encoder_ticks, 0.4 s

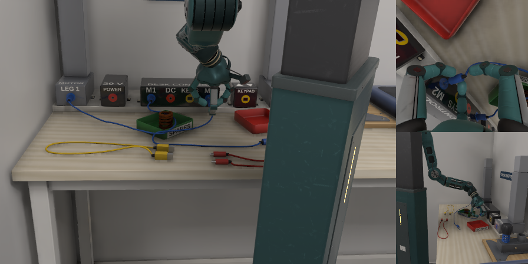R joints 54 4 73 -48 -53 -89, 255 -355 812, 13 -22 -97, 47 87 -13, 27, tips 0 -21 136, 21 12 138, -18 10 136. Torso joints 826. Base. Camera -233 637 1189, 43 -82 -38, -88 -48 4
2660,2089,2874,1497,1448,1035,27,0,-21,136,21,12,138,-18,10,136,826,0,0,2048

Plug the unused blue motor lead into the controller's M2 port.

2656,2073,2873,1455,1483,1107,27,0,-21,136,19,11,137,-18,11,136,826,0,0,2048
